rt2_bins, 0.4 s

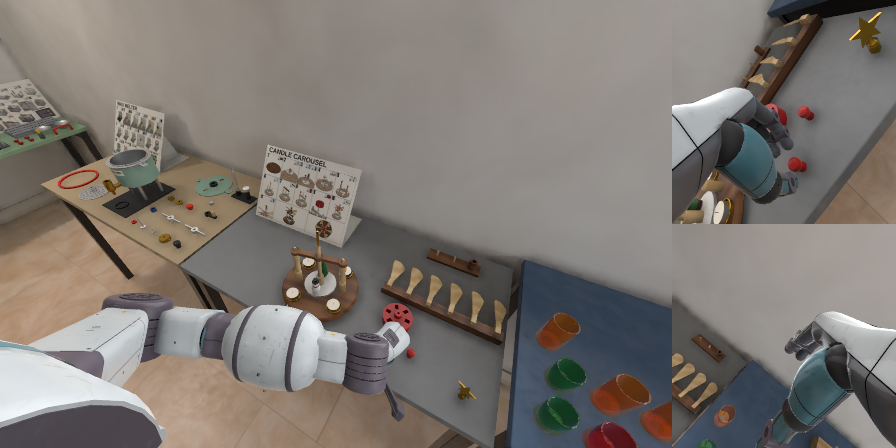R 560 -409 1332, 0 0 -100, 100 0 0, 119, tips 21 -13 152, 30 130 154, 6 130 155. L 437 13 829, 15 22 -96, -87 49 -2, 32, tips 21 -32 153, 34 -84 154, 9 -84 154. Base. Head 18 42. Camera 107 26 1555, 71 23 -67, 31 -95 0

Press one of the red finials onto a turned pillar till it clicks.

0 128 128 128 128 128 128 0 128 128 128 128 128 128 128 128 128 128 128 115 128 128 128 187 128 128 128 128 128 128 128 128 128 128 128 128 128 128
